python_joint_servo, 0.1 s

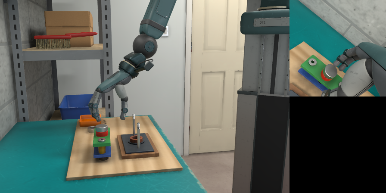R joints 39 68 87 -14 13, 564 -382 119, 11 8 -99, 65 -76 1, 56, tips 15 11 124, 24 82 125, 6 83 125. Torso joints 855. Base. Camera 1235 104 350, -86 -47 -21, -48 88 -1
arm.servo_j([0.683, 1.193, 1.525, -0.249, 0.222])
arm.gripper.move(0.056)
arm.move_thumb(0.015, 0.011, 0.124)
arm.move_index(0.024, 0.082, 0.125)
arm.move_middle(0.006, 0.083, 0.125)
torso.move(0.855)
base.move(0.000, 0.000, 0.000)

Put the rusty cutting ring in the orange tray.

arm.servo_j([0.678, 1.136, 1.690, -0.348, 0.098])
arm.move_thumb(0.015, 0.010, 0.124)
arm.move_index(0.024, 0.083, 0.125)
arm.move_middle(0.006, 0.082, 0.125)
